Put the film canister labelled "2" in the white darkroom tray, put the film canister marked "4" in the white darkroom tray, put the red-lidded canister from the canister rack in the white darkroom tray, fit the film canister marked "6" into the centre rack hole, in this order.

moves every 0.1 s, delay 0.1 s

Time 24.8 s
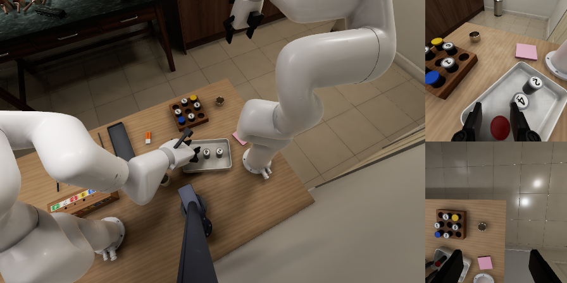C564 R527623423485599505588511545089e544555313 L481672330546568557578500437042e421559265

L499499559500489500500
L501501560501490500500
L500502560501491500500
L500502560501490499500
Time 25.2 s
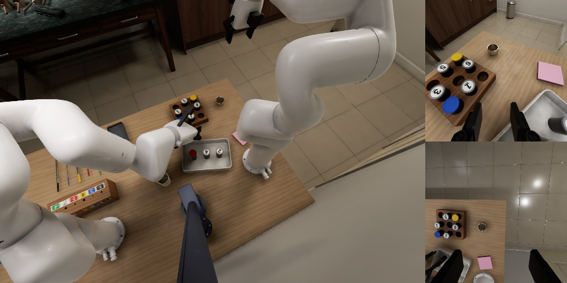C564 R526621425485599505589511545089e543554316 L480668354539567563585500447042e422560274

L501501559501490499500
L501502556501491500500
L500502545501493500500
L501501533501495500500
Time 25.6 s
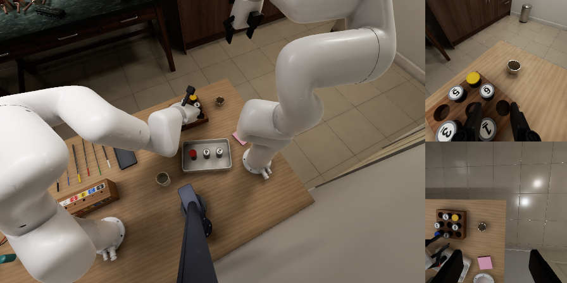C564 R526621425485599505589511545089e543554316 L480669380530567568591500459042e429568284

L501501519
L501500509501498500500
hold
hold
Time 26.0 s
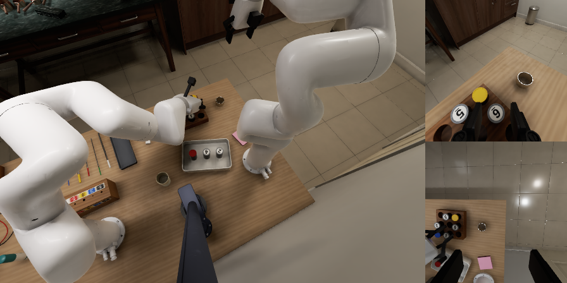C564 R526621425485599505589511545089e543554316 L480669387527566570593500463042e431571286

L500500500500500500500
hold
hold
L502506503
L503512507
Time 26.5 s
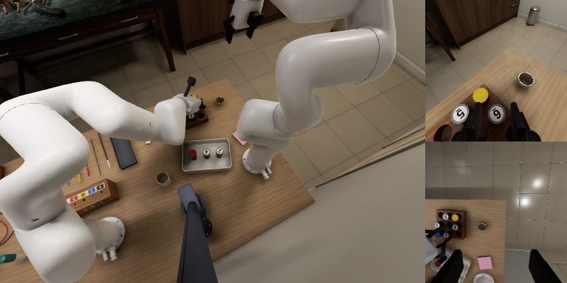C564 R527623423485599505588511545089e544555313 L482671385527566570593500464042e433572284

L503518507
L503515506
L501515503
L500514501
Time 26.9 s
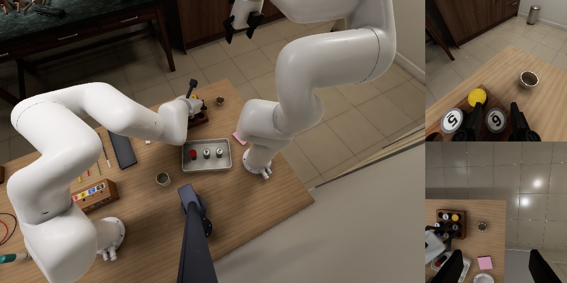C564 R526621425485599505589511545089e543554316 L481676390527566570593500463042e434576291

L500509500
hold
hold
L499501500500500500460
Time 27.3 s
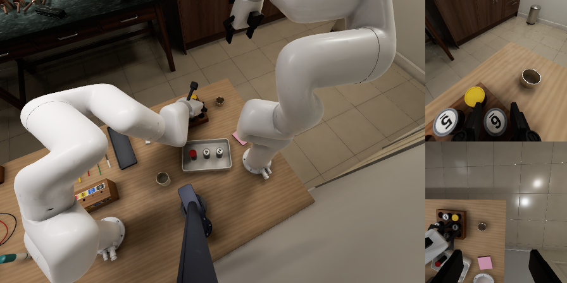C564 R526621425485599505589511545089e543554316 L481678390527566570593500463042e434577292

L499501500500500500460
L499501500500500500460
L500500500500500500461
hold
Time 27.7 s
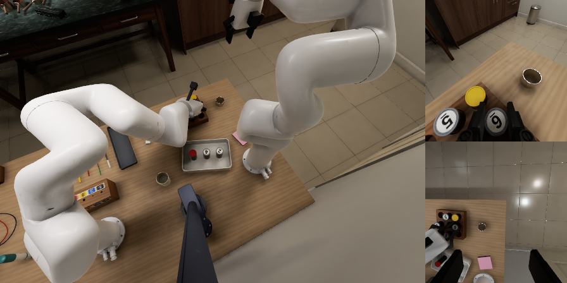C564 R526621425485599505589511545089e543554316 L481679390528566570593500463031e434577293

hold
hold
hold
L500493500
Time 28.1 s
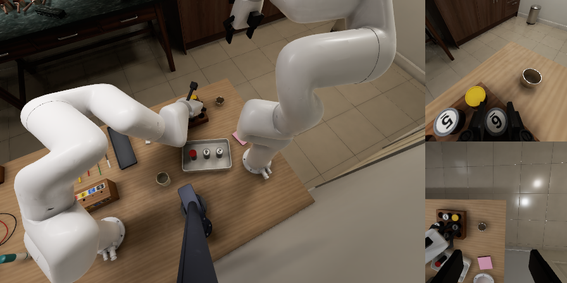C564 R526621425485599505589511545089e543554316 L481679390527566570593500463031e434577292

L500485500
L500475500
L499473499
L492477496
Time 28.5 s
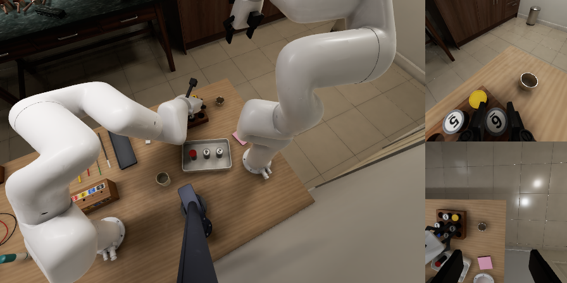C564 R527623423485599505588511545089e544555313 L482674387527566570593500463031e435576287

L484485493
L476495490
L477500490
L482506492
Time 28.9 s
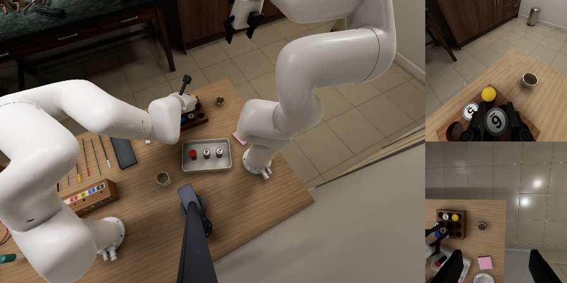C564 R527623423485599505588511545089e544555313 L475669384527566570593500464031e428569283

L488510495
L496509498
L498505500
hold
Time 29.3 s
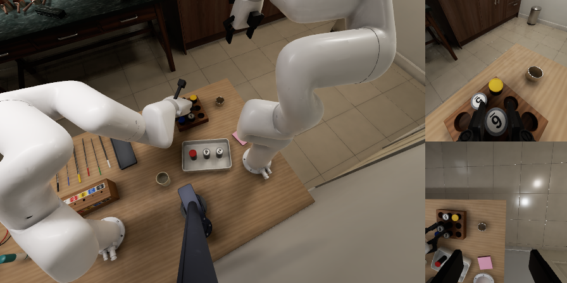C564 R526621425485599505589511545089e543554316 L470670385527566570593500463031e425568287

hold
hold
L500502500
L500505500
L500509499
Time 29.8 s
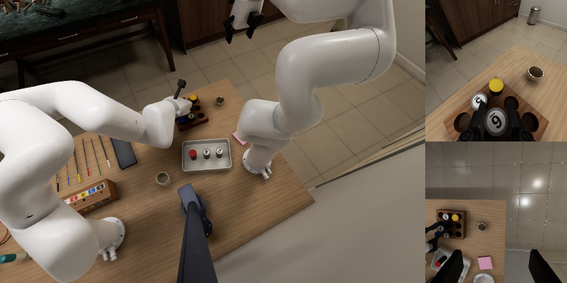C564 R526621425485599505589511545089e543554316 L470671385527566570593500463031e425569288

L500510500
L500513500
L500515500
L501514500
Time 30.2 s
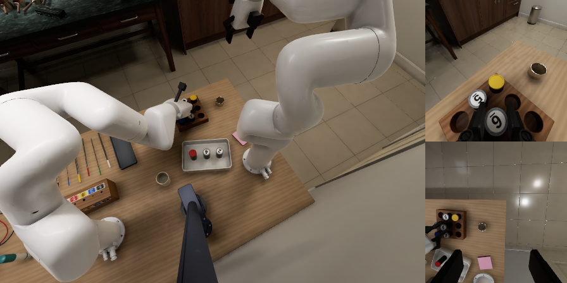C564 R526621425485599505589511545089e543554316 L470676385527566570593500463031e426572291

L500511500
L500506500
hold
hold
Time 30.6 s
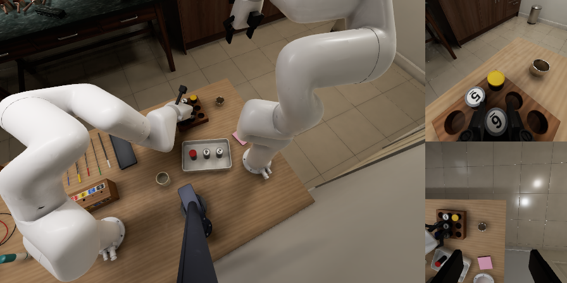C564 R527623423485599505588511545089e544555313 L472680383527566570593500464031e429575290

hold
L500501500499500500510
L500501500499500500508
hold
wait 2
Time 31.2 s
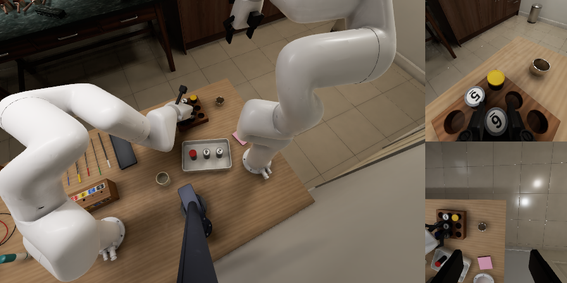C564 R526621425485599505589511545089e543554316 L470679385527566570593500463038e427573293

L500499500
L500498500
L500493500
L500486500
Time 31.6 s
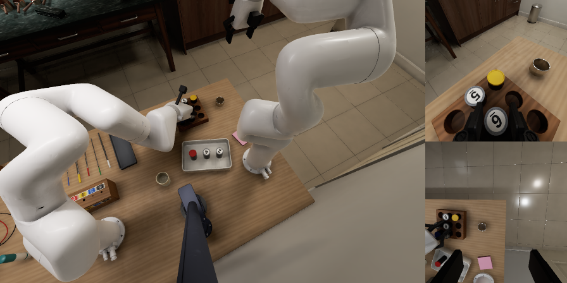C564 R527623423485599505588511545089e544555313 L472680383527566570593500464039e429575290

L500476500
L499471497500500500540
L496464490500500500540
L492463480500500500540
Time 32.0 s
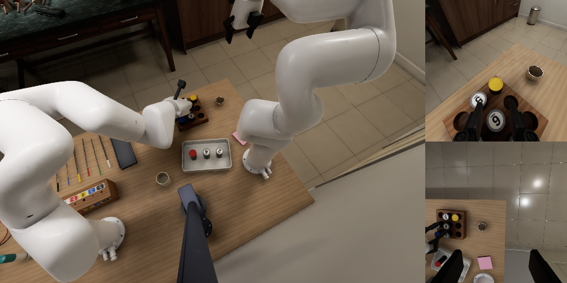C564 R526621425485599505588511545089e543554316 L470667384528566570593500463039e424566285

L488465471500500500540
L487470467500500501540
L489478472500500501539
L492484479
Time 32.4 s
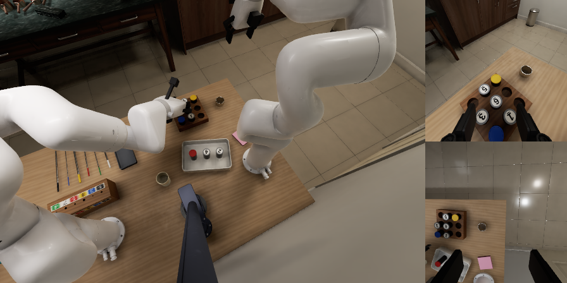C564 R527623423485599505588511545089e544555313 L467658371528566570593500463063e419561270

L494492488499500500500
L498495495
L499499499
hold
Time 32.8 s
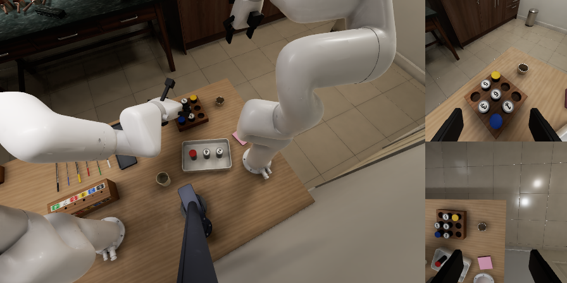C564 R526621425485599505588511545089e543554316 L464653369528566570593500463089e413556266

hold
hold
hold
hold
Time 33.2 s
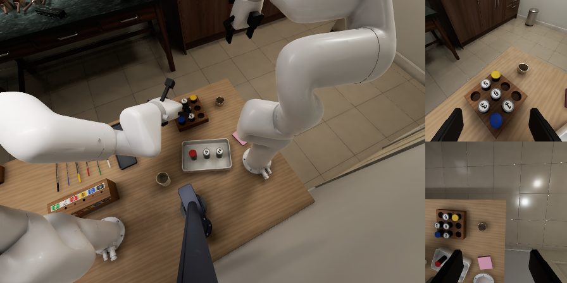C564 R526621425485599505589511545089e543554316 L464653369528566570593500463089e413556266

hold
hold
hold
hold
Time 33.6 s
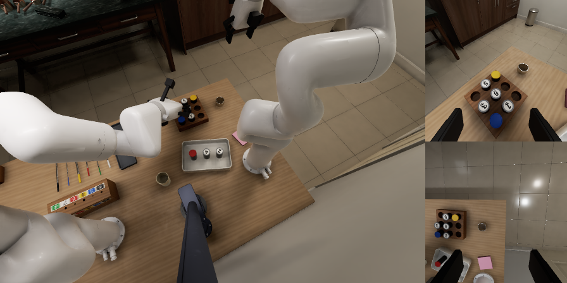C564 R526621425485599505589511545089e543554316 L464653369528566570593500463089e413556266

done
